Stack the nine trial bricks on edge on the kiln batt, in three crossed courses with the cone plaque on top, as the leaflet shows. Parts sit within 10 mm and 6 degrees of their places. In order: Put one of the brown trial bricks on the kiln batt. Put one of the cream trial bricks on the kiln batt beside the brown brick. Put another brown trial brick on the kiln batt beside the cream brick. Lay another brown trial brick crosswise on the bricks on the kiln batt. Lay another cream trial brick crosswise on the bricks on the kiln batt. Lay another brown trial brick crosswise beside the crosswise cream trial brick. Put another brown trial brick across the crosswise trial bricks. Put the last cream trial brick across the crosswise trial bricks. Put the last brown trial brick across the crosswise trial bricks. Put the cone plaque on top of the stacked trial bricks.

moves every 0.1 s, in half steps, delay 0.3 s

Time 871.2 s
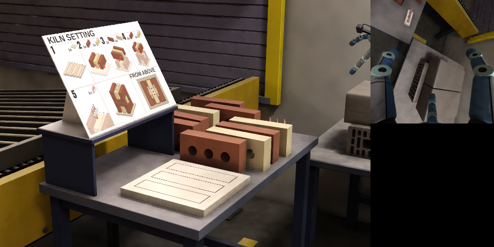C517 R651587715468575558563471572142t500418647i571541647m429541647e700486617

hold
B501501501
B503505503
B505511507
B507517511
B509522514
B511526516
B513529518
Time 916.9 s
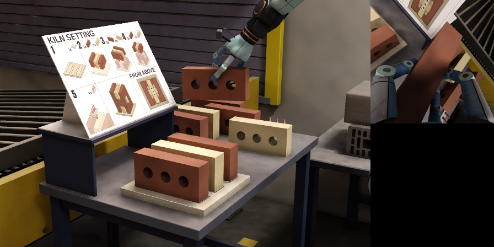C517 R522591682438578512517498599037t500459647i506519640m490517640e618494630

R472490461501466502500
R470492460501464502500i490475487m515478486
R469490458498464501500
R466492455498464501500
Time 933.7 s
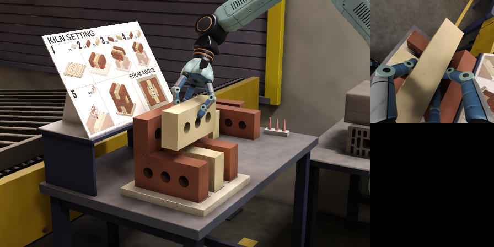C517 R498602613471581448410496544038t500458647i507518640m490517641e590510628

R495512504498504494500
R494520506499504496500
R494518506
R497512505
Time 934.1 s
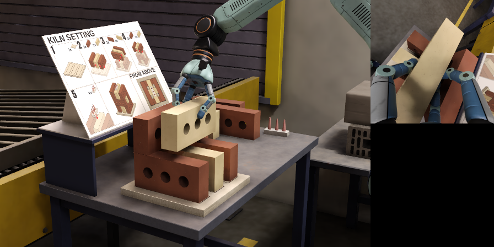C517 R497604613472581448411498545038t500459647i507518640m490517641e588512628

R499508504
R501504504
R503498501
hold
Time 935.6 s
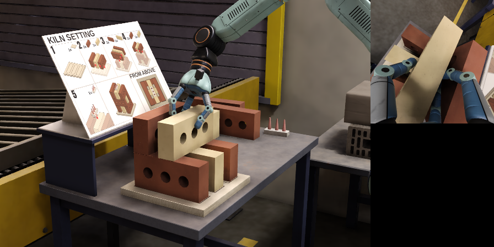C517 R495610614468581450415499552044t500455647i509521641m489520641e587513628

R501450510t500507500i508497501
R506442523
R511442547500504500500t500503500m501499500
R513450570500510500500
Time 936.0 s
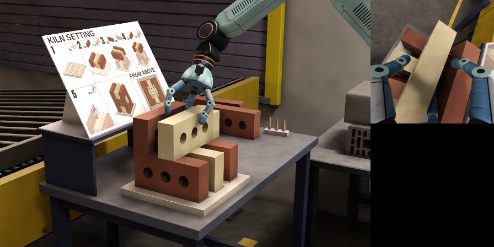C517 R496604615466581452417499555090t500445647i543528646m455527646e590509627

R514468580499518498500m500499500
R512484580499528498500
R509498571500532500500
R506506563500534500500
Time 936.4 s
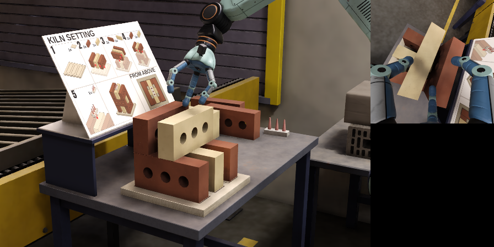C517 R498592626464581454420498560086t500449647i544526646m456526647e596506630

R507512559500534500500
R506514555500534500500
R506516555500534500500
R504516558500534500500
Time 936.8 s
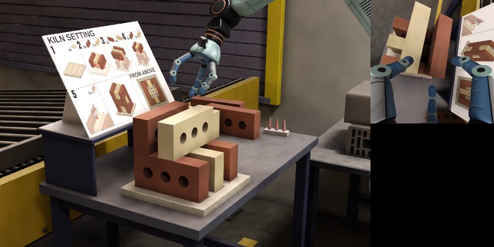C517 R500592642454581463437499577086t500449647i544526646m456526647e600504633

R504518556502534499500
R506518555502536499500
R506518555500534500500
R504518556501534502500
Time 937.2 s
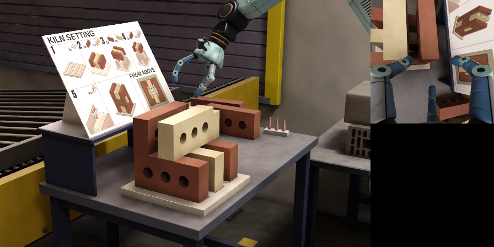C517 R501596655446581475459500591086t500449647i544526646m456526647e602503635

R504520556502536499500
R505520553502534499500
R504520556502534499500
R504520556502534499500
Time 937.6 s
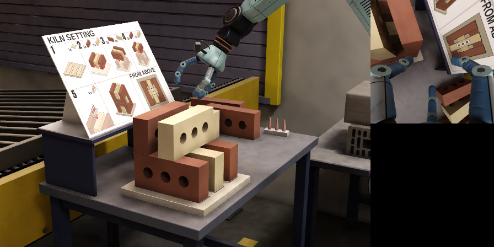C517 R502600667441580491484500599086t500449647i544526646m456526647e602504636

R503520554500534500500
R503520554500534500500
R503520554502534499500
R501520554502532499500
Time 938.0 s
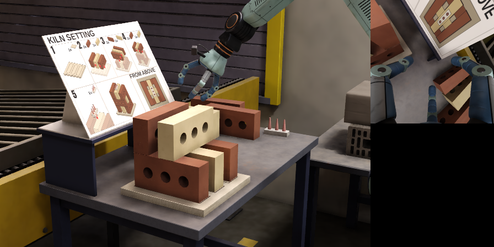C517 R503604680442581506510499600086t500449647i544526646m456526647e601506638

R499522555501532502500
R500524557499532503500
R499528561499532503500
R498532568501530502500
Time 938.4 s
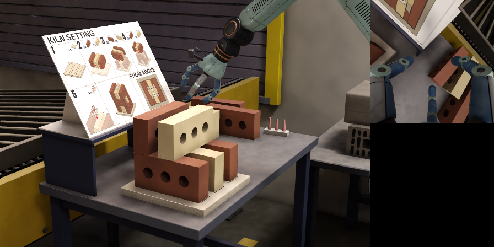C517 R504609693445581521534499594086t500449647i544526646m456526647e597509641

R496534571503524501500
R497532566503518501500
R498524551503512501500
R498514530503508501500
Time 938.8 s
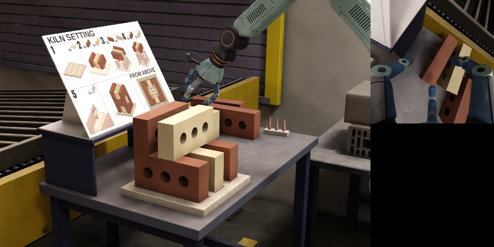C517 R504615707450580532555500584086t500449647i544526646m456526647e592516647

R500506513
hold
R501500502
hold
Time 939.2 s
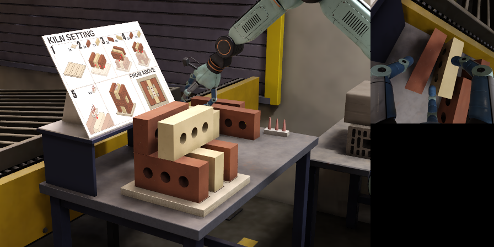C517 R504620717452580537561500579086t500449647i544526646m456526647e590521650

R498504501
R491516505
R485532511
R481550513
R479560513
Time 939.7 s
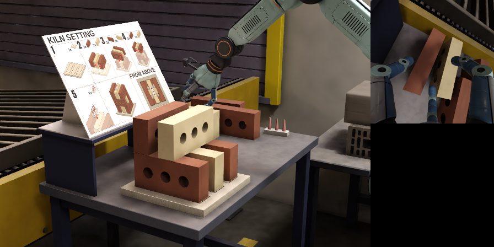C517 R503620717452579538562500579086t500449647i544526646m456526647e589522651

R479560513
R483556512
R489546510
R492532507
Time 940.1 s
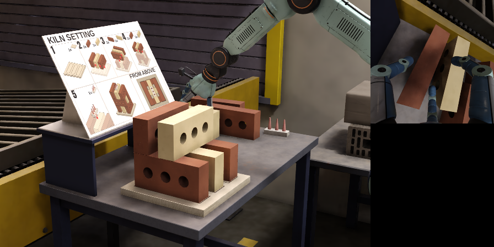C517 R498633721453580537561499579086t500449647i544526646m456526647e584532655

R497516503
hold
R500500500
hold
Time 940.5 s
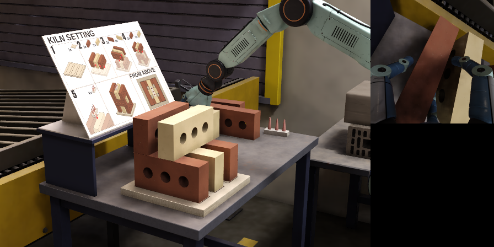C517 R496640722452580538561500579086t500449647i544526646m456526647e581538657

Rt500506500i495497500m505497500
Rt500512500i490494500m510494500
Rt500512500i490494500m510494500
Rt500512500i490494500m510494500
Rt500498500i490494500m511494500
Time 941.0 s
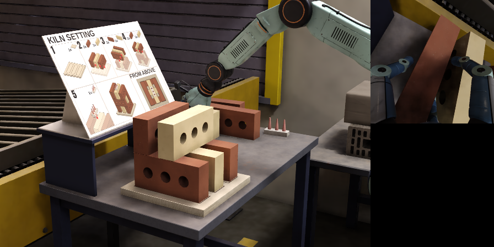C517 R496640722452579538561500579075t500455647i540523646m460523647e581539657

Ri501500500m511493500
Rt500516496i487491496m513491495
Rt500532490i474483487m523484487
R500498500500498500500t500539485i463478477m535477476
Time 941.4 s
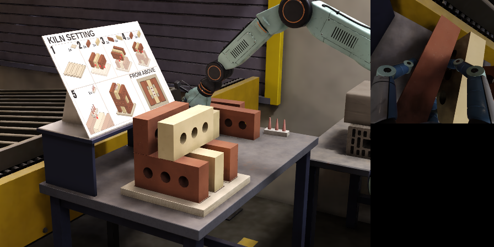C517 R496640722452579538561500579062t500456647i531519647m469519647e581538657

R503494501500494500500t500538485i470477481m530477480
R501486502500488500500t500541483i480476485m522475484
R501472502502486499500t500539484i488476489m512476489
R503454501502486499500i491475490
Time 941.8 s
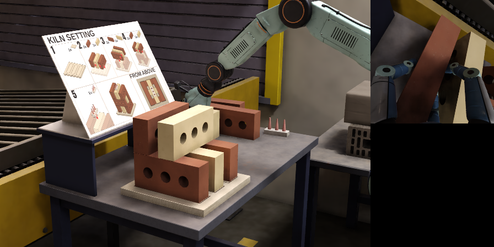C517 R496641722452580537560500580041t500459647i513518641m486518641e581539657

R508426493501490504500i483478485m519479485
R521400482499492504500
R539396466
R550404454499496503500
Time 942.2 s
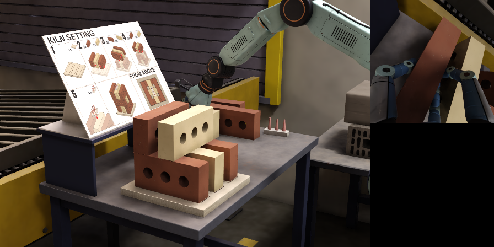C517 R497636722449580532552499585039t500458647i510518641m488517641e584534657

R557412445498492501500i487477486m517479485
R559416442498486501500
R559418442497478499500
R559420442499472498500
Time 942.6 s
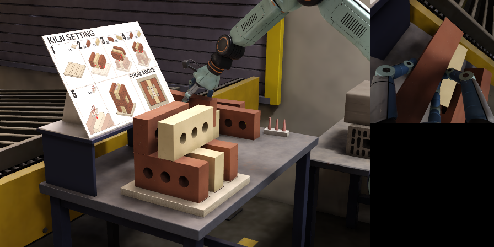C517 R505617714447579530548500588038t500458647i507518640m490517641e595516649

R553426444499468498500
R547434444497466499500
R538438443498466501500
R530442437498466501500
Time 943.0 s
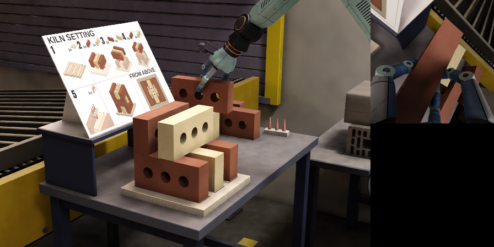C517 R517601701443580520532499595038t500458647i507518640m490517641e608502640

R521446430498464501500
R513450426498464501500
R508454423498464501500
R505456420498464501500
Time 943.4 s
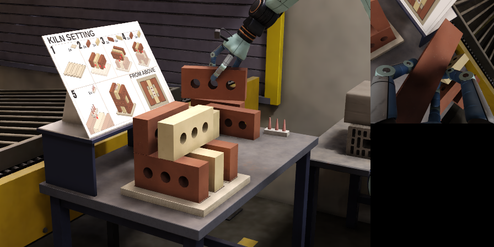C517 R523590688440580505507498600038t500458647i507518640m490517641e617495633

R502460419498464501500
R502462417497464499500
R502468417497462499500
R500472418498462501500
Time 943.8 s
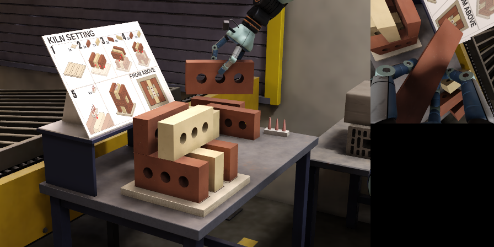C517 R524582670440580490480497598038t500458647i507518640m490517641e622492628

R497478417498462501500
R497484417498464501500
R497488417498464501500
R497490417498464501500
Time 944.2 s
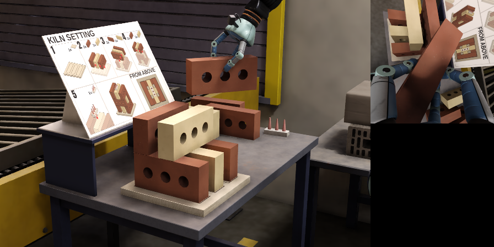C517 R524577650447580473451497587038t500458647i507518640m490517641e623491625

R498494418498464501500
R496502419497464499500
R492514418497464499500
R485528417498466501500
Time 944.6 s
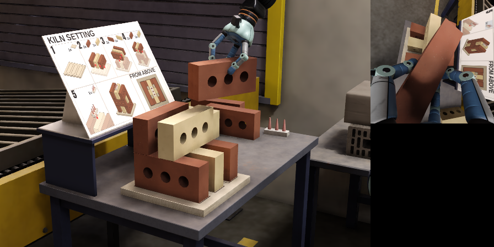C517 R522577633454580461431496573038t500458647i507518640m490517641e622491623

R479544418498474501500
R478558427498480501500
R480568441497488499500
R485564461499494498500
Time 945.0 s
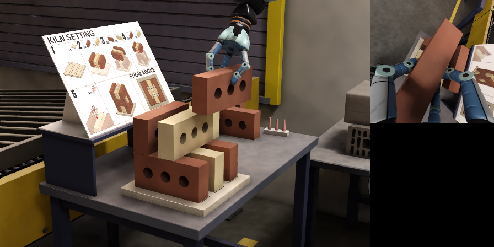C517 R519585612467580450414496551038t500458647i507518640m490517641e613494623

R493548479
R501528496
R503508503
hold
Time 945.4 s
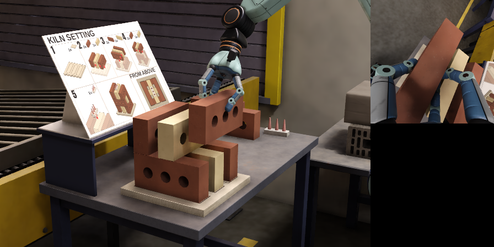C517 R515599602471580448411496545038t500458647i507518640m490517641e603499623

hold
hold
R501504504500502500500
R497516505499504498500
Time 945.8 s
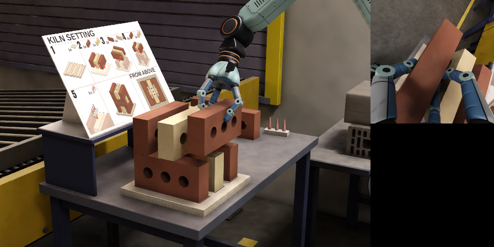C517 R514602602470580448411496545038t500458647i507518640m490517641e602500623

R496520506
R494518506499502498500
R497514505
R501508504
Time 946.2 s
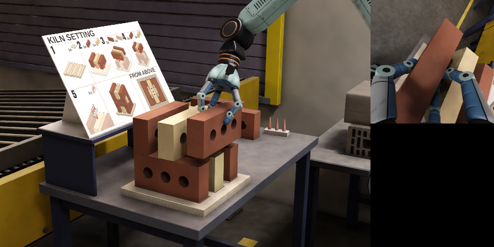C517 R514605602470580449412497547038t500458647i507518640m490517641e599502624

R501502504
R503498503
R503498501
hold
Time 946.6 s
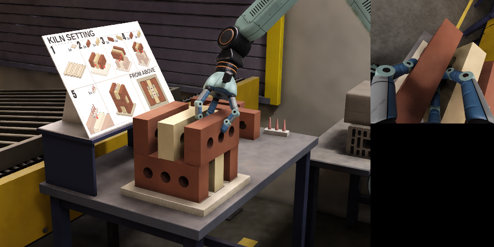C517 R513610603470580449412497547037t500458647i507518640m490517641e597504624

hold
R500508500500502500500t500521495i491491494m510490494
Rt500499500i499500500m501500500
R500504500502506499500t500498500i502501501m497501501
R502502499502510499500t500496500i505501501m495501501
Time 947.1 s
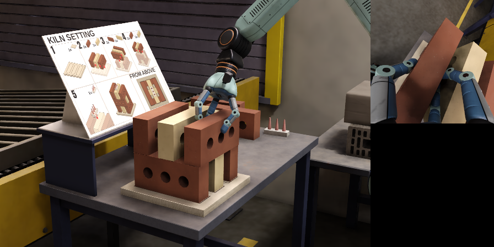C517 R513610603469580449412497548037t500458647i507518640m491517640e597504624

R504498499500512500500t500491499i519507503m481507503
R504490499500510500500t500483499i536510504m468514504
R502476499500506500500t500490500i533508504m467508504
R501464502t500500501i520502502m481502502
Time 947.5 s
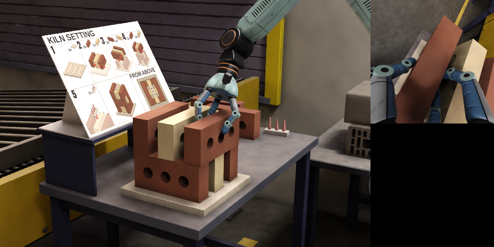C517 R513610603466581451416497554049t500452647i512521641m485520642e598502624

R506452513t500507500i507499501m494497501
R513444527t500506500
R525450549500502500500i500499501
R534464569500506500500
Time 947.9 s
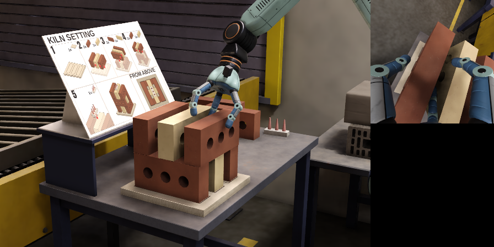C517 R514601605465581452417497556088t500447647i544527646m456526646e603499623

R539478586500514500500i500499500
R539492592500520500500
R534504590500526500500
R527512586499532498500
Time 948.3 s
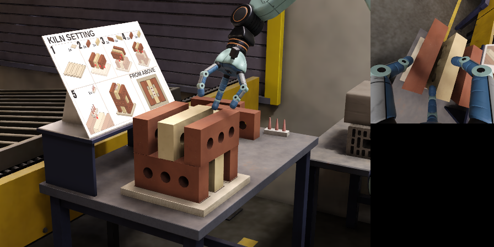C517 R521594618462580454421497561086t500449647i544526646m456526646e612495625

R524516583499534498500
R520518580500536500500
R520518580500536500500
R520518578500534500500
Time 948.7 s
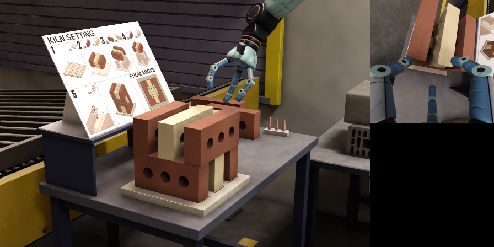C517 R527596637453580463436498577085t500449647i544526646m456526646e617494627

R520520578500534500500
R518520578500534500500
R518518578501534502500
R519518576501534502500
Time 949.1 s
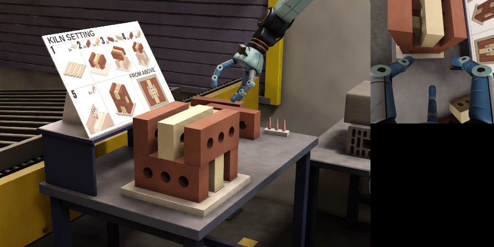C517 R531600655444579476458498591085t500449647i544525646m456526646e618494630

R519518576500534500500
R517518577500534500500
R518518578500536500500
R520518578500536500500
